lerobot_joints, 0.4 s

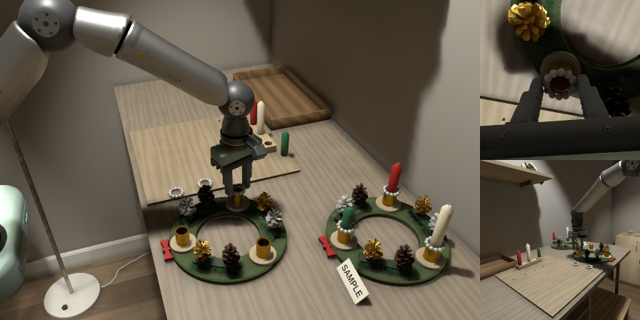R joints -11 42 -21 86 17 56 57, 627 -32 956, 0 0 -100, -95 -31 0, 40. Torso joints 539. Camera 387 -767 1572, 26 78 -57, 94 -33 -1
{"j1.pos": -10.9, "j2.pos": 41.5, "j3.pos": -21.2, "j4.pos": 85.5, "j5.pos": 16.6, "j6.pos": 56.1, "j7.pos": 57.2, "grip.pos": 36, "t1.pos": 538.7}

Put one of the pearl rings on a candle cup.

{"j1.pos": -10.9, "j2.pos": 41.5, "j3.pos": -21.2, "j4.pos": 85.5, "j5.pos": 16.6, "j6.pos": 56.1, "j7.pos": 57.2, "grip.pos": 45, "t1.pos": 538.7}
